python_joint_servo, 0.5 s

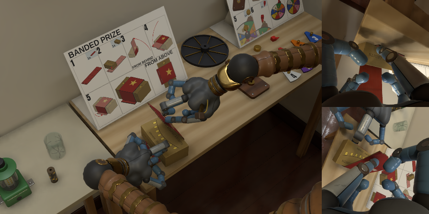R joints 56 43 -106 111 25 -52 87, 667 10 181, 53 47 -71, 83 -46 31, 16, tips 0 -1 179, 34 0 132, 0 35 132, -34 0 132. L joints 27 23 -35 60 68 -83 -122, 671 72 35, -2 -81 -59, 43 52 -74, 32, tips 0 18 186, 34 0 132, 0 -35 132, -34 0 132. Torso joints 576. Camera 136 650 1157, 44 -50 -74, -76 -65 -2
right.servo_j([0.978, 0.756, -1.849, 1.932, 0.441, -0.910, 1.510])
right.gripper.move(0.016)
right.move_thumb(0.000, -0.001, 0.179)
right.move_index(0.034, 0.000, 0.132)
right.move_middle(0.000, 0.035, 0.132)
right.move_ring(-0.034, 0.000, 0.132)
left.servo_j([0.474, 0.404, -0.615, 1.053, 1.186, -1.441, -2.122])
left.gripper.move(0.032)
left.move_thumb(0.000, 0.018, 0.186)
left.move_index(0.034, 0.000, 0.132)
left.move_middle(0.000, -0.035, 0.132)
left.move_ring(-0.034, 0.000, 0.132)
torso.move(0.576)

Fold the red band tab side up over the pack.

right.servo_j([0.926, 0.745, -1.912, 1.795, 0.373, -0.744, 1.431])
right.move_thumb(0.000, 0.000, 0.179)
right.move_middle(0.000, 0.034, 0.132)
right.move_ring(-0.035, -0.001, 0.132)
left.servo_j([0.473, 0.406, -0.616, 1.051, 1.185, -1.445, -2.122])
left.gripper.move(0.027)
left.move_thumb(0.000, 0.010, 0.184)
left.move_middle(0.000, -0.035, 0.133)
